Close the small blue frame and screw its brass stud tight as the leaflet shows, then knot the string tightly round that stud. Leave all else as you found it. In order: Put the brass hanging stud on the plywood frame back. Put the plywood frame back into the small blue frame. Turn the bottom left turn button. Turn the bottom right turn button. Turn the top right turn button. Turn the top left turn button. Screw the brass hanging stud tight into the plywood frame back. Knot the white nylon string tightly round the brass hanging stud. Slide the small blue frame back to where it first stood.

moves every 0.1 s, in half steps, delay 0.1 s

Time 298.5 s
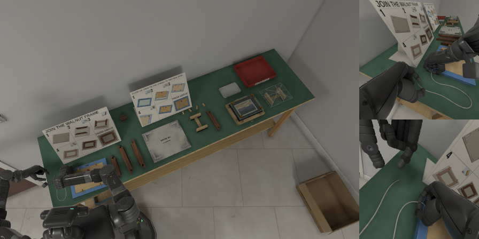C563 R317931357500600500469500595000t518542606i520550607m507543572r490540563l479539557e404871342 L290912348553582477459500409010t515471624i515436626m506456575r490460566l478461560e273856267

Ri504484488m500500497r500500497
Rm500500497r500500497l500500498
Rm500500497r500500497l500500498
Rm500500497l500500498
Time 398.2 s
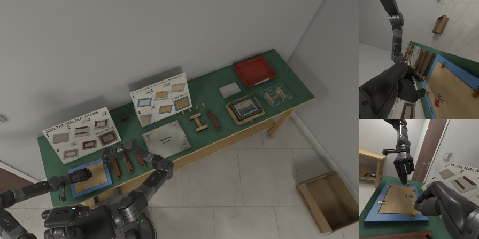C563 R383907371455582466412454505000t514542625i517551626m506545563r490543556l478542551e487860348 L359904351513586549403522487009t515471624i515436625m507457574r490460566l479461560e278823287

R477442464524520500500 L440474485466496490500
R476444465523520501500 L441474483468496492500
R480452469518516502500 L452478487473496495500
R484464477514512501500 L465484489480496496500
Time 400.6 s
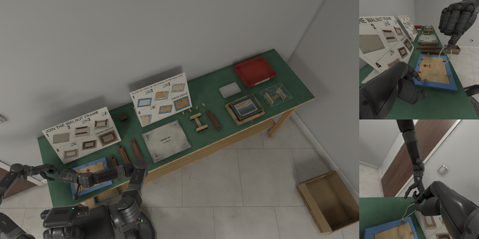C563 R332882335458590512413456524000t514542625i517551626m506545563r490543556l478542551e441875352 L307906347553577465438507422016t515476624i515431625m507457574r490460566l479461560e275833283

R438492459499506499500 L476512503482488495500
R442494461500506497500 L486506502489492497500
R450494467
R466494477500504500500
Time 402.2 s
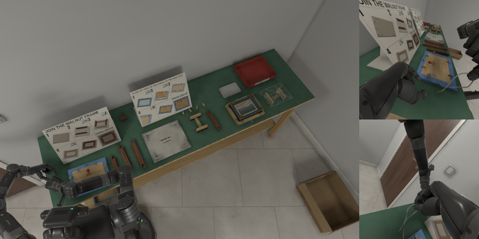C563 R316889326460591513414458529000t514542625i517551626m506545563r490543556l478542551e425881344 L302908348559571461445500417016t515476624i515431625m507457574r490460566l479461560e277837285

hold
hold
hold
hold
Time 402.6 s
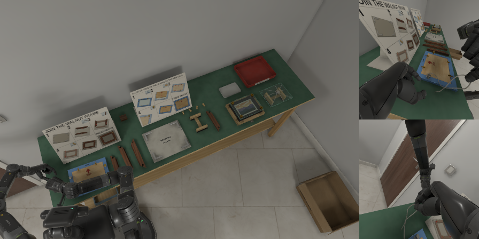C563 R316890326460591513414458529000t514542625i517551626m506545563r490543556l478542551e426881344 L302909348559571461445500417016t515476624i515431625m507457574r490460566l479461560e277837285

hold
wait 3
L504498499
R506498500 L506498500
R507498502 L506498500
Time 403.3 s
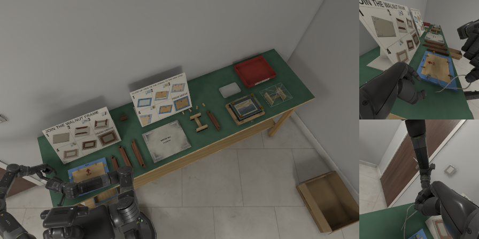C563 R316890326460591513414458529000t514542625i517551626m506545563r490543556l478542551e426881344 L302909348559571461445500417016t515476624i515431625m507457574r490460566l479461560e277837285

hold
hold
hold
hold
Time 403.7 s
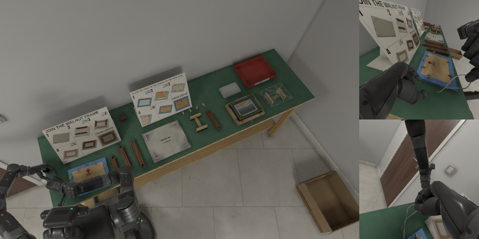C563 R317890326460591513414458529000t514542625i517551626m506545563r490543556l478542551e426881344 L302909348559571461445500417016t515476624i515431625m507457574r490460566l479461560e277837285

R504498496
R509498495
R514500492
R520502490
R522502488
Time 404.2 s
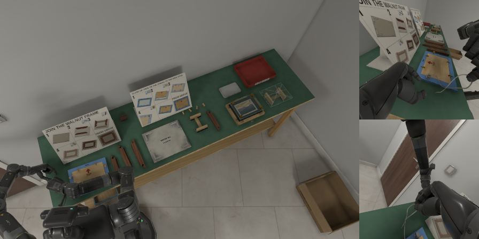C563 R318890325460591513414458529000t514542625i517551626m506545563r490543556l478542551e427882344 L302909348559571461445500417016t515476624i515431625m507457574r490460566l479461560e277837285

R523500487e514500503
R525502488
R523502487500498500500
R523502487
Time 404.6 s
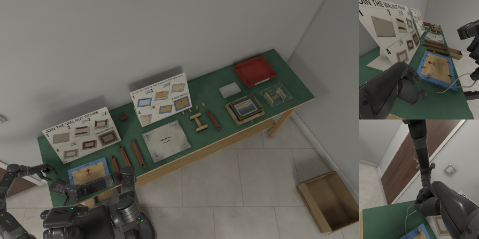C563 R323891323460591513414458528000t514542625i517551626m506545563r490543556l478542551e431883344 L302909348559571461445500417016t515476624i515431625m507457574r490460566l479461560e277837285

R522502488
R519502491
R513500493
hold
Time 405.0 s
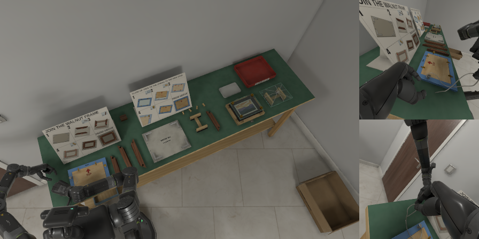C563 R326891321460591513414458528000t514542625i517551626m506545563r490543556l478542551e433883343 L302909348559571461445500417016t515476624i515431625m507457574r490460566l479461560e277837285

hold
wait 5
L507500496499502499500t500496500i500504500
L513504491497506497500
L523510481496514496500t500496500i500504500
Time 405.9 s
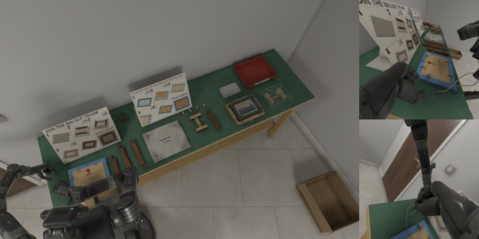C563 R326892321460591513414458528000t514542625i517551626m506545563r490543556l478542551e433884343 L303909348559570460444500417014t515474624i515433625m507457574r490460566l479461560e277838285

L531514474495520494500t500496500i500504500
L535516470492524494500t500499500i500501500
L538518468490526493500t500495499i500505499m500500498r500500499l500499499
L540520466492526491500t500501500i499500500m500499500r499500500l500499500
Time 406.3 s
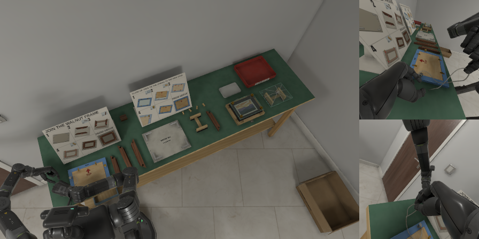C563 R326892321460591513414458528000t514542625i517551626m506545563r490543556l478542551e433884343 L308912343556566450433499425008t515470624i515437625m507457574r490460566l479461560e280841288

L541520465492524491500t500497499i500503499m500499500r500500499l500500499
L538518468493522493500t500501501i500499501m500500501r500500501l500501500
L532518470495518494500t500499500i500501500r500500501
L527516476t500495499i501505499m500500498r500500498l500500499
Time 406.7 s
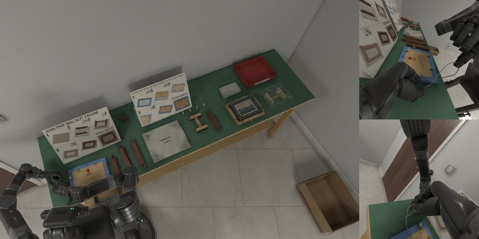C563 R326892321460591513414458528000t514542625i517551626m506545563r490543556l478542551e433884343 L315916336550560438422500437006t515468624i515438625m507456574r490460566l479461559e284845291

L521516478499506499500t500500501i500499500m499500500r499500500l500499500
L516514479t500502501r500500501l500500501
L515512484i499497501r500500501
L510508488t500501500
